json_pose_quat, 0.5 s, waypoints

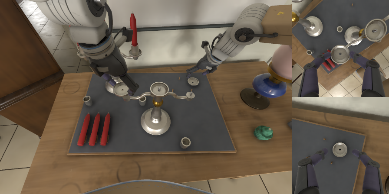R 561 -247 75, 37 8 -93, 19 -98 -1, 65, tips 0 -41 146, 0 40 147. L 353 65 231, 17 -12 -98, -56 -83 0, 47, tips 0 32 146, 0 -32 146. Base. Head -1 54. Camera 100 -2 530, 59 -1 -81, -1 -100 0
{"right": {"position": [0.561, -0.247, 0.075], "rotation": [0.021, -0.977, -0.092, -0.192], "gripper": 0.065, "thumb": [0.000, -0.041, 0.146], "index": [0.000, 0.040, 0.147]}, "left": {"position": [0.353, 0.065, 0.231], "rotation": [0.031, 0.951, -0.292, 0.097], "gripper": 0.047, "thumb": [0.000, 0.032, 0.146], "index": [0.000, -0.032, 0.146]}, "base": [0.000, 0.000, 0.000], "head": [-0.012, 0.937]}

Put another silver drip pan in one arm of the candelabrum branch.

{"right": {"position": [0.560, -0.247, 0.075], "index": [0.000, 0.041, 0.147]}, "left": {"position": [0.353, 0.056, 0.223], "rotation": [0.032, 0.951, -0.292, 0.098], "gripper": 0.033, "thumb": [0.000, 0.023, 0.144], "index": [0.000, -0.018, 0.143]}}
